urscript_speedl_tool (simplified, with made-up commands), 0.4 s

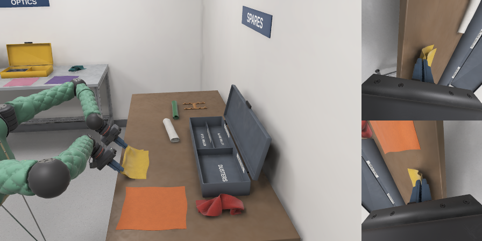R -303 836 1270, 68 73 5, -73 68 -6, 3. L -320 836 1503, 68 73 5, 73 -68 6, 2. Base. Camera 1686, -1 42 91, 100 2 0

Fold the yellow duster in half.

right: speedl(in_tool([-0.004, 0.098, -0.014, 0.37, 0.00, 0.00]), a=5)
right: rq_move(242)
left: speedl(in_tool([0.004, -0.097, -0.013, -0.37, 0.00, 0.00]), a=5)
left: rq_move(243)
set_base([0.000, 0.000, 0.000])
